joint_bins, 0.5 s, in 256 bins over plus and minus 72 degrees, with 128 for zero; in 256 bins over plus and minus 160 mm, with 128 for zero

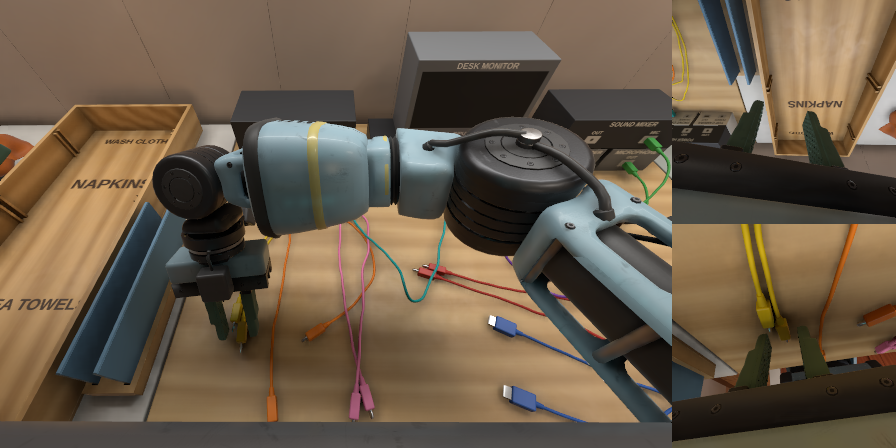R joints 118 -12 -97 74 117 -89 -102, 337 136 24, -50 -6 -87, 12 -99 0, 31. L joints 139 76 -79 114 99 -99 25, 461 389 235, 26 -6 -96, 26 97 0, 45. Torso joints 337. Base. Head 0 53. Camera 211 0 429, 60 0 -80, 0 -100 0

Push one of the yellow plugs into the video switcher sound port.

127 127 127 123 128 127 124 71 128 128 128 128 128 128 128 105 128 128 128 128 128 128
